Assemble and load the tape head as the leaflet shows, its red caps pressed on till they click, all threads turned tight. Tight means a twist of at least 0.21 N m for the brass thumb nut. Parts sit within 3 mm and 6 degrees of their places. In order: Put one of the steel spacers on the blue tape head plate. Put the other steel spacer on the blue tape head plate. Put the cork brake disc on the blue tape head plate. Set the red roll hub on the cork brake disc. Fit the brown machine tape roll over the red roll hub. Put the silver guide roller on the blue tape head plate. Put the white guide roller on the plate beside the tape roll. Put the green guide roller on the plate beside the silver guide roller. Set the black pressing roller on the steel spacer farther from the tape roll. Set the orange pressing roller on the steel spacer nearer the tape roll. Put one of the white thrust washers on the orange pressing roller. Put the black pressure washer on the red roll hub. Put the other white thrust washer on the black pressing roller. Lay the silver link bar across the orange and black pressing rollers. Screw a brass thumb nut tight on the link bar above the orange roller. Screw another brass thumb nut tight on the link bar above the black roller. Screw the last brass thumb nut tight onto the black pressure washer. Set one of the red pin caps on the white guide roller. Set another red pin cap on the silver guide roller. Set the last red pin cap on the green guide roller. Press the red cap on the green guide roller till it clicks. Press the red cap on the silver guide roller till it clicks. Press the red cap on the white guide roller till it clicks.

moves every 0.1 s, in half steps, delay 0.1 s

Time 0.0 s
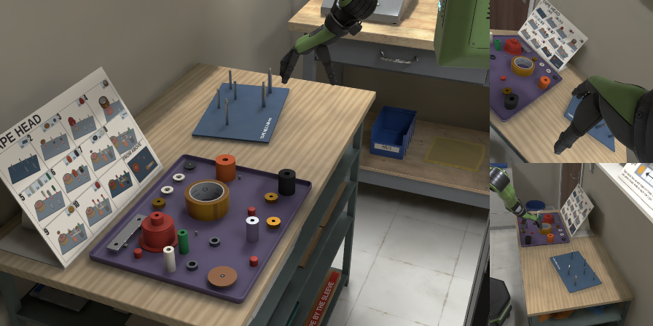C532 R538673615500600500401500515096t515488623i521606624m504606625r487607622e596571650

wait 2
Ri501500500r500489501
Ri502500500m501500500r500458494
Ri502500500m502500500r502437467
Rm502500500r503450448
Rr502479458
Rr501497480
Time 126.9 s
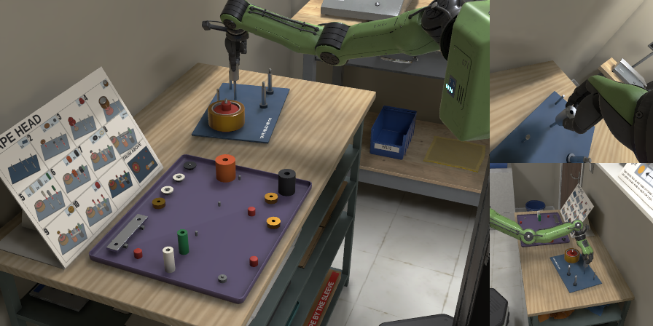C532 R490700700499600500506500600020t515528624i523563625m507563625r490543555e558663646

R502504499
hold
hold
R500498500
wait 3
R500502500
R500506500
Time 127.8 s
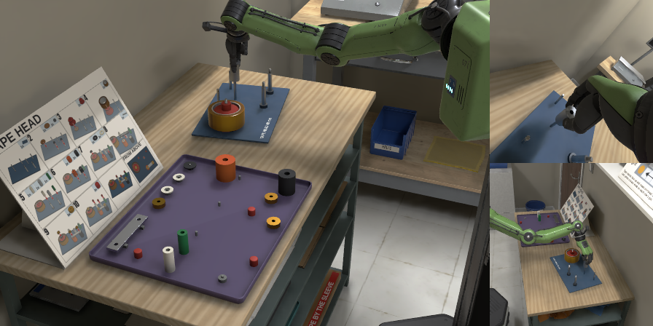C532 R490701700499600501507500600020t515528624i523563625m507563625r490543555e558663646

R501510497
R501510497
R500508500
R500506500
hold
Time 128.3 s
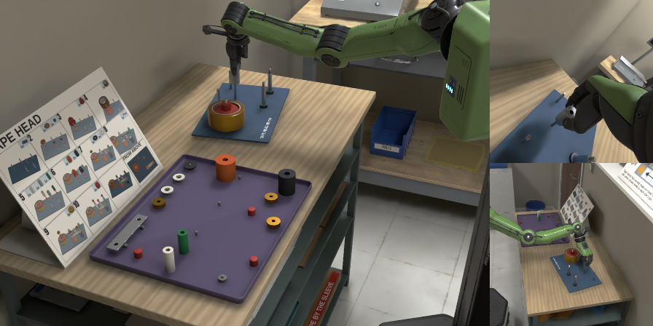C532 R491703700499600501507500600020t515528624i523563625m507563625r490543555e558664645

hold
hold
R500508500
R500518500
R499530498
R500538500500498500500
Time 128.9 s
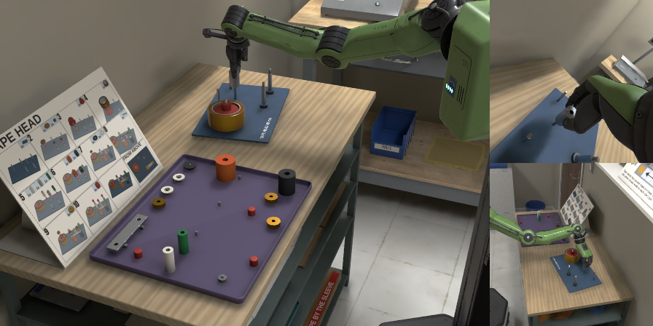C532 R490707700499600500507500600020t515528624i523563625m507563625r490543555e558665645

R500542500
R502540499500498500500
R499530498500498500500
R500518500500498500500
R500510500
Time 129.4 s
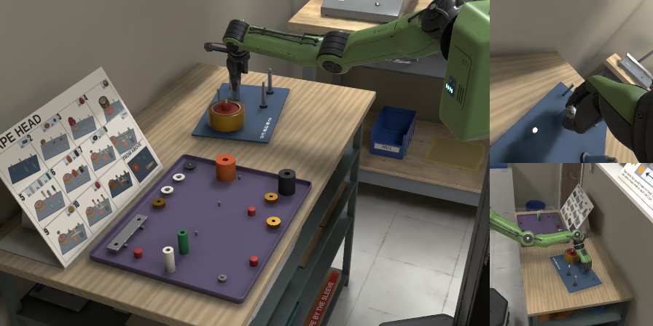C532 R490716700499600500505500600020t515528624i523563625m507563625r490543555e558668643

hold
hold
hold
R500500500t501510498i499495499m500496499
Rt500501500i500499500m500499500
Rt500499500i500501500m500501500
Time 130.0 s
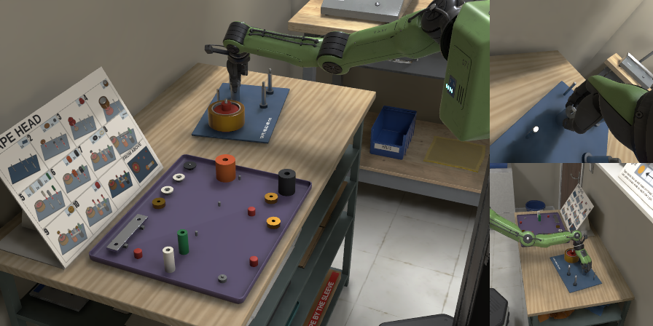C532 R490717700498600500505500600022t515527624i524564626m507563625r490543555e558668643

R500498500t500498500i500503500m500503500
R500488500t500497500i500504500m500504500
R500474500502502499500t500494500i500508500m500509500r500499503
R499456498t500495500m500507500r500498506
R499446492500504500500t500498500r500497506
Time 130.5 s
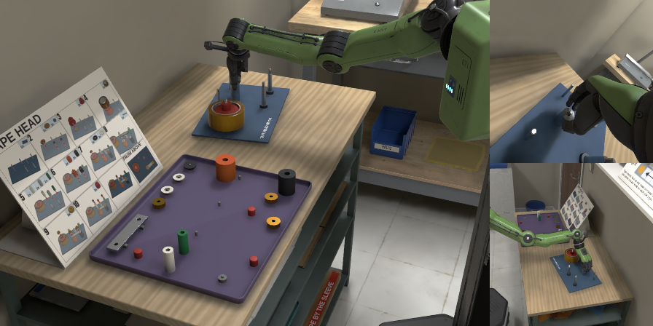C532 R490711700499600501506499600036t515521624i524572626m507572625r490542558e559667644

R493448462500502500500r500499506
R488458425500498500500r500500505
R484472401500490500500
R484484390499480498500r500500502
R484490388499472498500
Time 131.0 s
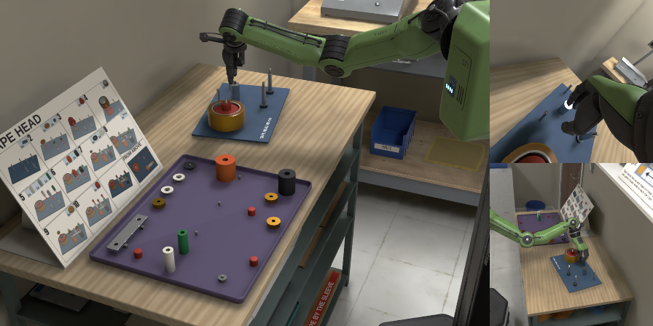C532 R487702680498600501499499600037t515521624i524573626m507573625r490540566e560672642

R482494391497466499500
R483496397497464499500
R484498405500462500500
R483498410500462500500
R483500414497462499500
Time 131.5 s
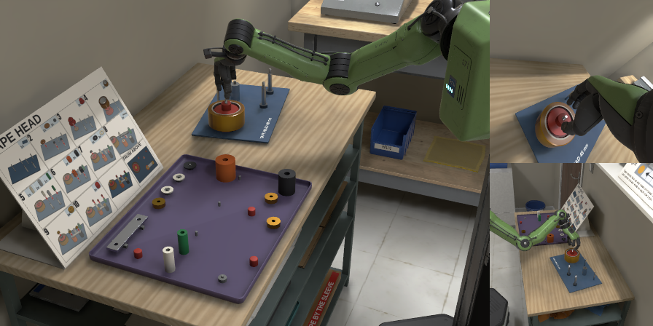C532 R483700654498600501466499594037t515521624i524573626m507573625r490540566e561681634

R484500416497462499500
R484500416500462500500
R485500418500462500500
R485500420500462500500
R486500417500462500500
